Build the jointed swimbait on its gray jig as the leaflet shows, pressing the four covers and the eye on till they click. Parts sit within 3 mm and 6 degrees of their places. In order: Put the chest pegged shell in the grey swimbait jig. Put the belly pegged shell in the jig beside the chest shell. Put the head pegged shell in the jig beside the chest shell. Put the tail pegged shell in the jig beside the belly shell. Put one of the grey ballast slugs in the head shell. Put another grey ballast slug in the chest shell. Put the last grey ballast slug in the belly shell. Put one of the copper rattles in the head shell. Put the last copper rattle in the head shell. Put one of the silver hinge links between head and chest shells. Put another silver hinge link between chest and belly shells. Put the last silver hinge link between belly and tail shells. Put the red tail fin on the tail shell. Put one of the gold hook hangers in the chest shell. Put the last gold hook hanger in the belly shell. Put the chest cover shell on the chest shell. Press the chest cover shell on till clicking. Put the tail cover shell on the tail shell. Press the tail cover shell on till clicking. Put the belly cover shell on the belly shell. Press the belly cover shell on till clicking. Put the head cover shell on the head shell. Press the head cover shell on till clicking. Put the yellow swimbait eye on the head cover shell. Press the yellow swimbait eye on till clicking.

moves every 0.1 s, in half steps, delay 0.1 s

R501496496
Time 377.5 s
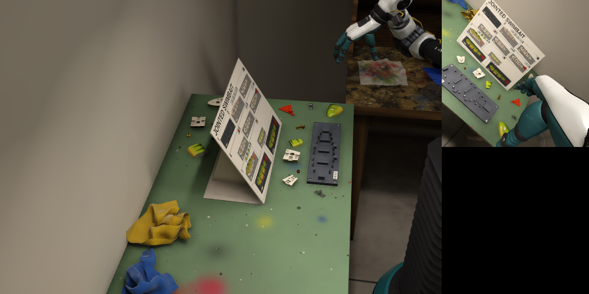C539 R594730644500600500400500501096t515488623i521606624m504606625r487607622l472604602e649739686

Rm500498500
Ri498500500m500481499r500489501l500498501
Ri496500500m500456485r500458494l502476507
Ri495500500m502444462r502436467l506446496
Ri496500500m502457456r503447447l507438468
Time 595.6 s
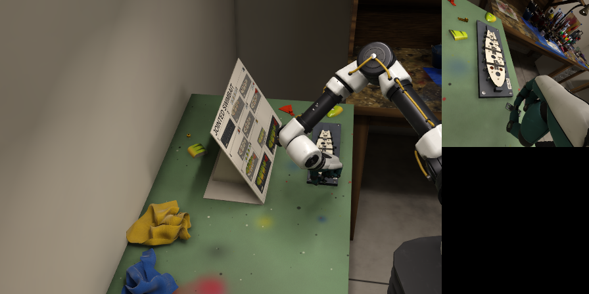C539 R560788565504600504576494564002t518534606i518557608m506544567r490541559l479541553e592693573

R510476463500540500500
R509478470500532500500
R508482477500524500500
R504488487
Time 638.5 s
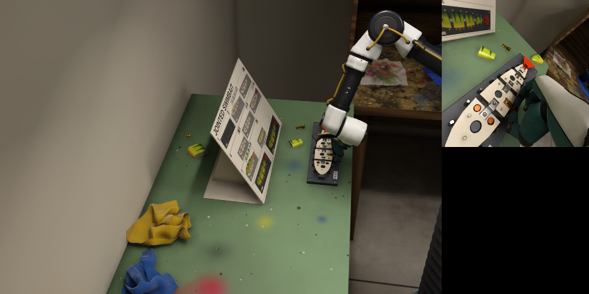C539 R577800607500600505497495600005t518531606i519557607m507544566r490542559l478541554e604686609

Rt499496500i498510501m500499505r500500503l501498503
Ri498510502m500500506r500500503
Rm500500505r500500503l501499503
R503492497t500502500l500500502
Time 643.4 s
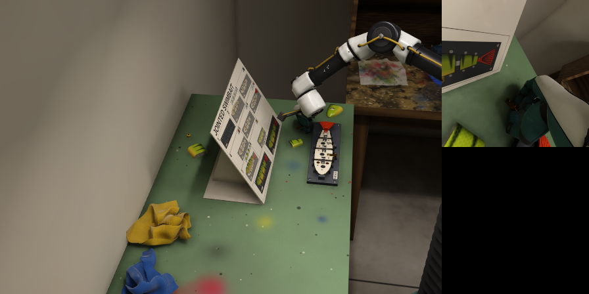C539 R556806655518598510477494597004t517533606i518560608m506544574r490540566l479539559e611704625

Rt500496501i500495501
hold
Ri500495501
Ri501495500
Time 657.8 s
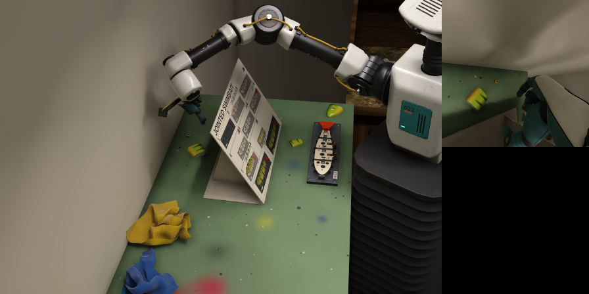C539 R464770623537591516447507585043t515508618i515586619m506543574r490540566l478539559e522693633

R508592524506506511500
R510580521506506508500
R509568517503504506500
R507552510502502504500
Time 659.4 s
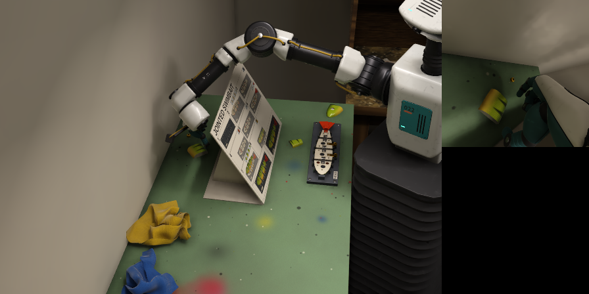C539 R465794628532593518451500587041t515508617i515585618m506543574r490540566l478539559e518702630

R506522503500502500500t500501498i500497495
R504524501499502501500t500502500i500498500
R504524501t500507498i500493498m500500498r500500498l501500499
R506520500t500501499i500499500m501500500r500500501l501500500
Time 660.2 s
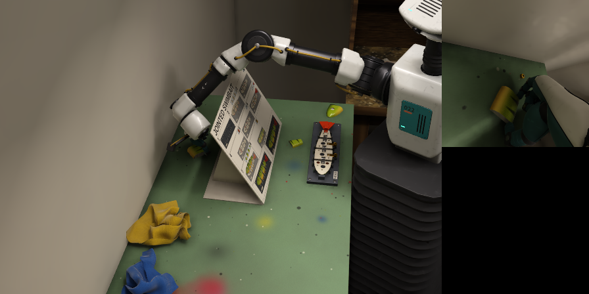C539 R465804628532593517452500588032t515514614i515579614m506543573r490540565l479539559e516705625

Rt501509498i501492498l501501497
Rt501507498i501495498m500500497r500500497
Ri501494497m500500497r500500497l500501498
Rt501510498i501492497m500500497l500500498
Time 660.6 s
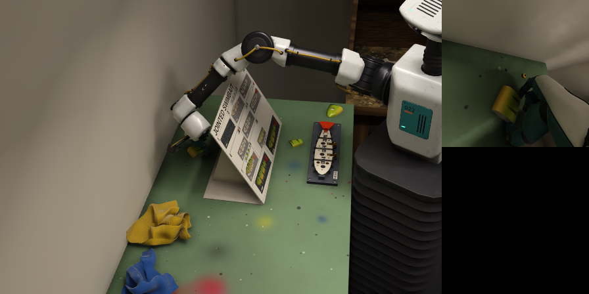C539 R465804628532593517452500588029t515516613i516577613m506544569r490540562l479540556e516705624

Ri501491498m500500497r500500497l500500498
Rt502510497i501491497m500500497r500501497l500501498
Rm500500497l500501498
Rm500500497r500501498l500501498
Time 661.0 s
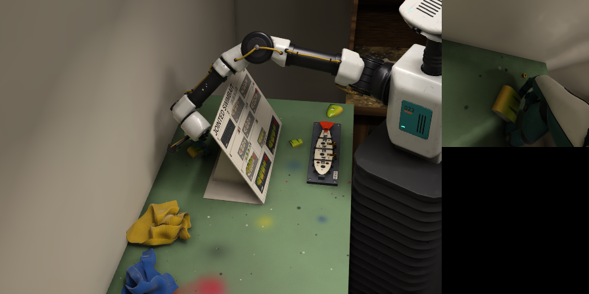C539 R465804629532593517452500588029t515517612i516576612m506544565r490541558l479541553e516705624

R503496500i501491497m500501498l500501498
Rr499501498
R503494500
R503488500
R503482500
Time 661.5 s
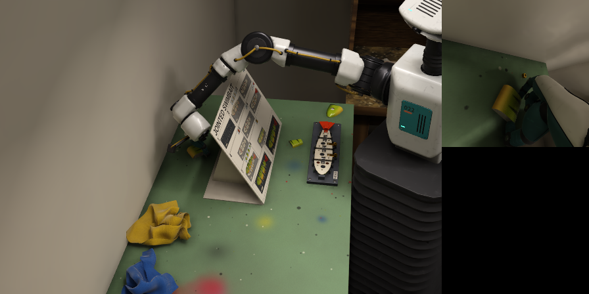C539 R465804629532593517452500588029t516517611i515576612m506545563r490542556l478542551e516705624

R503470500
R504460501
R506454500
R506456500
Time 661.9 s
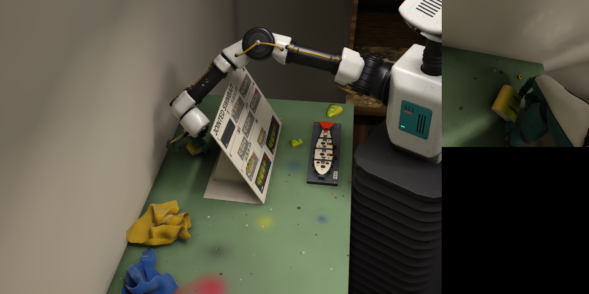C539 R465798629532593517452500588029t516517611i515576612m506545563r490542556l478542551e518703629

R504468501
hold
hold
hold
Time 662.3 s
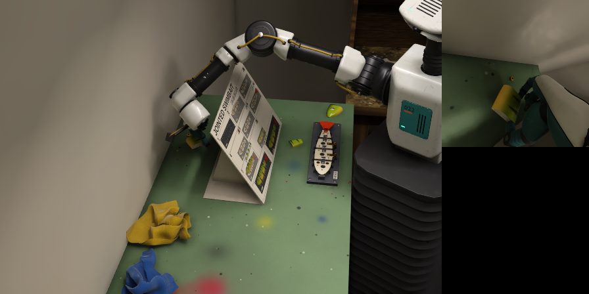C539 R465794629532593517452500588029t516517611i515576612m506545563r490542556l478542551e519702631

R503478497500502500500
R501458493499504501500
R500440480494506506500
R498430470490510510500
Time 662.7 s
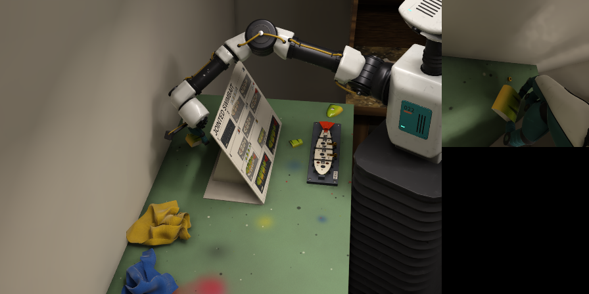C539 R465789627532593516454501589029t516517611i515576612m506545563r490542556l478542551e520699633

R498420462489516512500
R499414458486518512500
R502412455485518513500
R506412459485520513500
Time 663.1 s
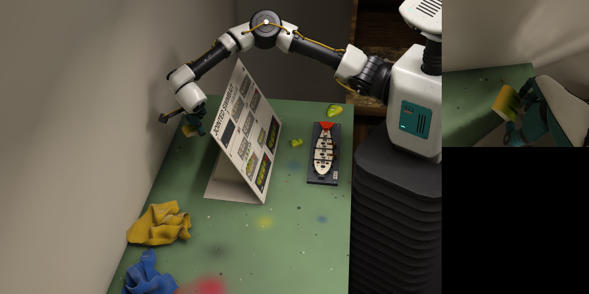C539 R464772618525597504464505593029t516517611i515576612m506545563r490542556l478542551e523693635

R509410462483522512500
R512406462483522512500
R516404463483522512500
R520404464483526512500
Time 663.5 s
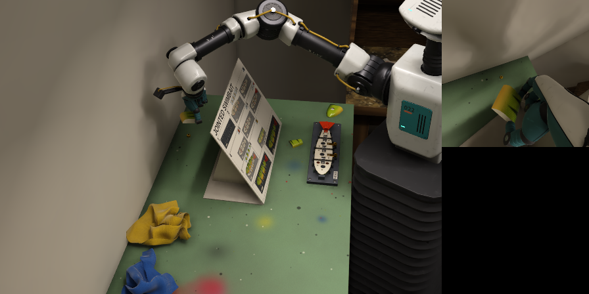C539 R465754610515598490478514596029t516517612i515576612m506545563r490542556l478542551e527685636

R526404464482530510500
R529404461482534510500
R530416457483540509500t500510498i502491497m500501499r500501500
R530428451486544506500
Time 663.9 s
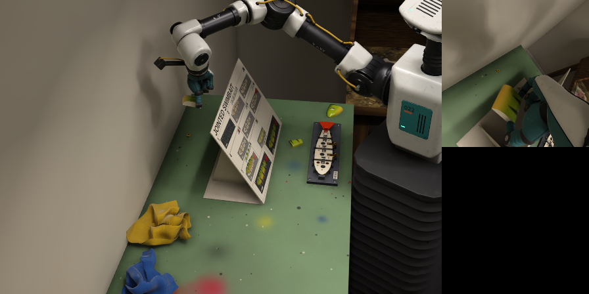C539 R469735601503597475498525597029t516517611i515576612m506545563r490542556l478542551e532677635

R527436448490546504500
R526440450490542504500
R523448461492534503500
R521456475493522502500
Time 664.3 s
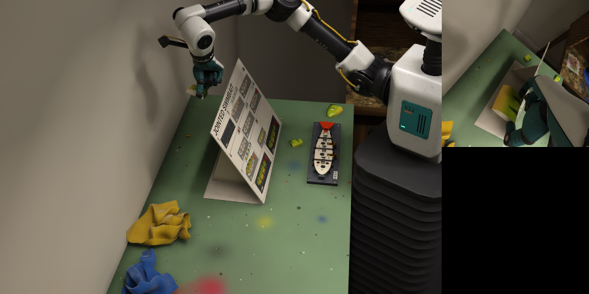C539 R474722590491595469527533591030t515517611i516576611m506546562r490542556l478542551e535670629

R512472490496512502500
hold
R503496500
hold
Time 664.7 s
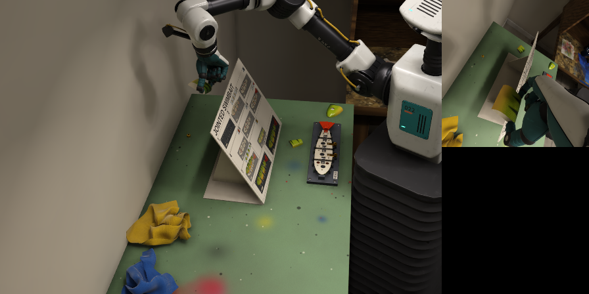C539 R475718588487594468534535587030t515517611i516576611m506546562r490543556l478542551e536668628

hold
hold
B500501498
B500504492
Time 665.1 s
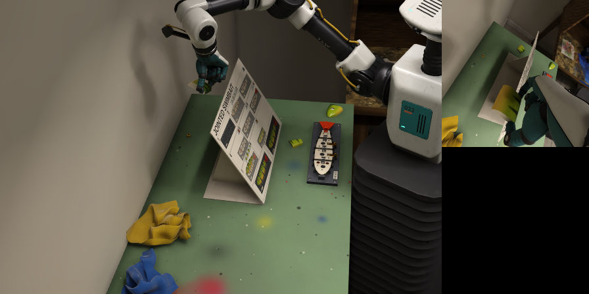C539 R475718588487594467534535587030t515517611i516576611m506546562r490543556l478542551e536668628

B500509482
B501514472
B502519463
B502523456
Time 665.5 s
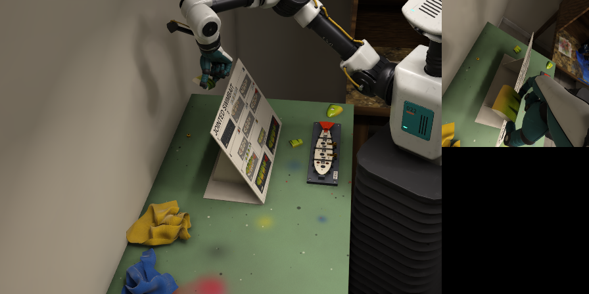C539 R480718597485594468540535585030t515517611i516576611m506546562r490543556l478542551e544668632

B502526448
B503530439
B503533432
B503536428
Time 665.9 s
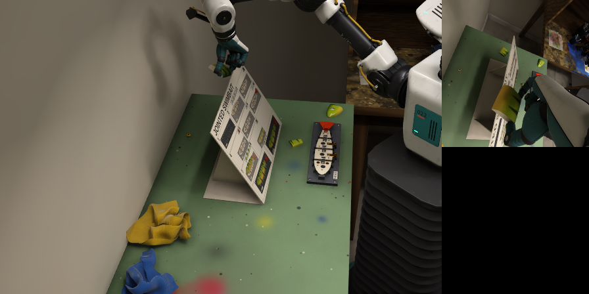C539 R493718614480594471554535576030t515517611i516576611m506546562r490543556l478542551e562668637

B504538425
B505540420
B505541417
B505541416
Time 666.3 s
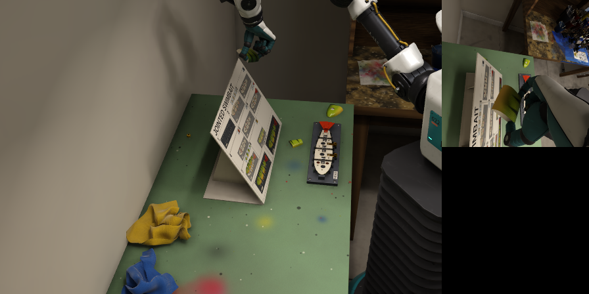C539 R516717633474594477570535562030t515517611i516576611m506546562r490543556l478542551e588668640

B505541416
B504541418
B504540420
B504538423
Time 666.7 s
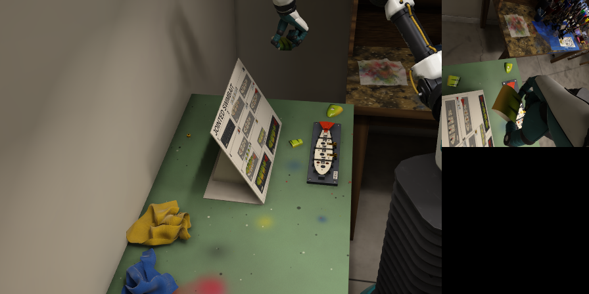C539 R543718647469594484583535543030t515517611i516576611m506546562r490543556l478542551e615668636

B504536427
B503534433
B503530440
B503526446
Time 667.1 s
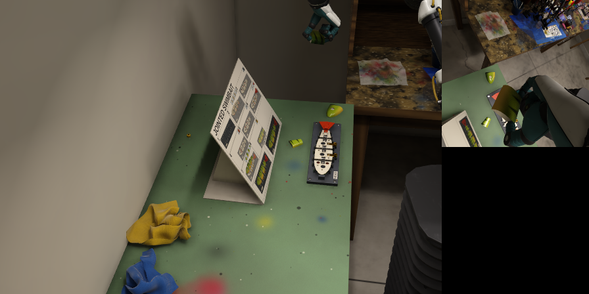C539 R568717653466594490590535525030t515517611i516576611m506546562r490543556l478542551e636668629

B502522454
B501518463
B501514472
B500509482
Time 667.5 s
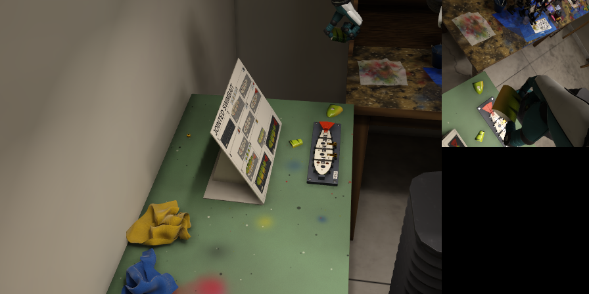C539 R582718654465594494592535515030t515517611i516576611m506546562r490543556l478542551e647668622

Rt502510498 B500505491
hold
hold
hold
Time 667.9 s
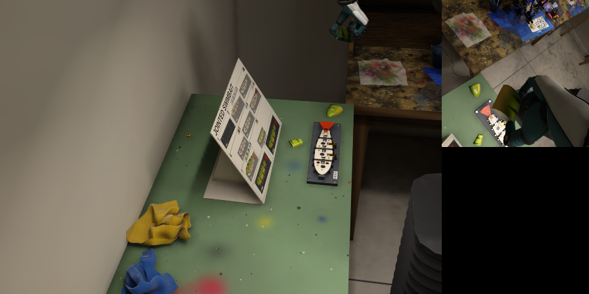C539 R584718655465594495593535513030t516517611i516576611m506546562r490543556l478542551e649668621

hold
hold
R494514489496510502500
R485538481490522504500
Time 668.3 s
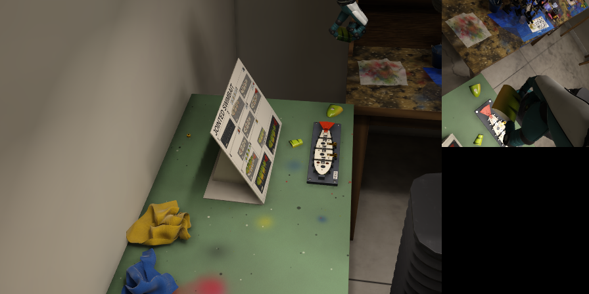C539 R584719654465594495593535511030t516517611i516576611m506546562r490543556l478542551e648669621

R475560474486534506500
R470572468482542508500
R469576463480546506500
R469574460480548506500
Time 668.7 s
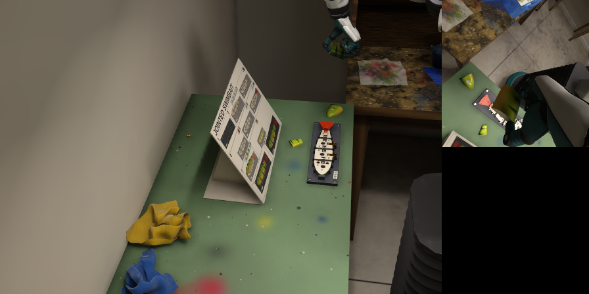C539 R577734648460591494590538480030t517517611i516576611m506546562r490543556l478542551e645675625

R469572457480548506500
R471572455480548506500
R472572454480548503500
R472572451480548503500
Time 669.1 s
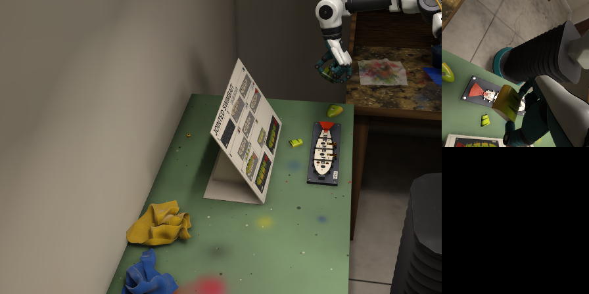C539 R570749639456590497576535445030t517517611i516576611m506546562r490543556l478542551e643681629

R473572450482550502500
R475570448482550502500
R479564450480550500500
R482564447482550499500
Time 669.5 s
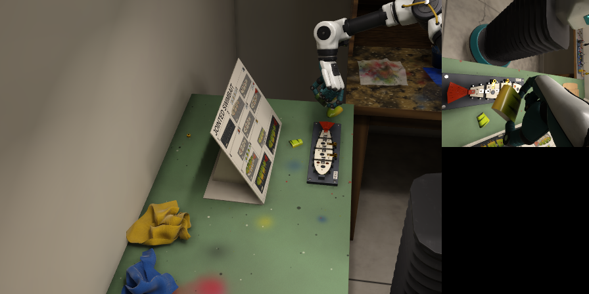C539 R565765629455590501550526417030t517517611i516576611m506546562r490543556l478542551e642688632

R487558447482550499500
R489554445482552499500
R492550445482552496500
R493550446480550495500
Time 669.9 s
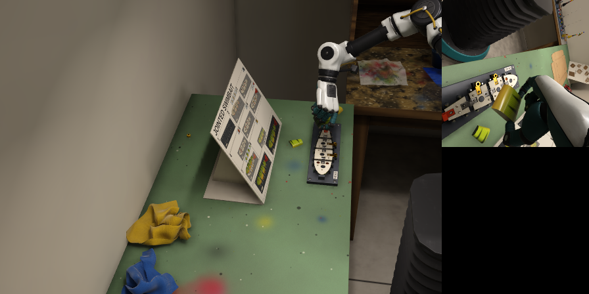C539 R562778619459591505516513402030t517517611i516576611m506546562r490543556l478542551e644694635

R495548448480548495500
R497550453482544496500
R502546466486532498500
R504540482493518499500
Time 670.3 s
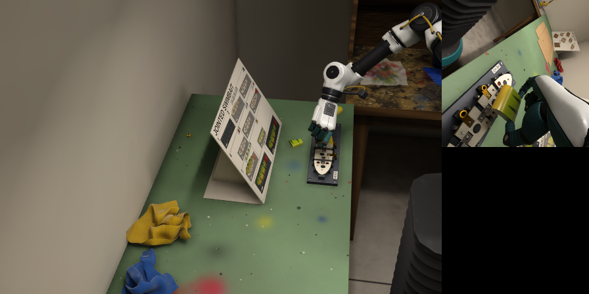C539 R561789610465593505486500401030t517517611i516576611m506546562r490543556l478542551e644700637

R503524491497508500500
hold
hold
hold
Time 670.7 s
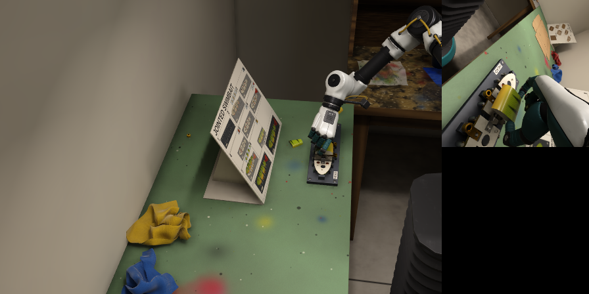C539 R562792609465594505482498402030t517517611i516576611m506546562r490543556l478542551e643701637

R501498499
R501504499503500500500
R500508500t500510498
R500508497
R501508499501502501500
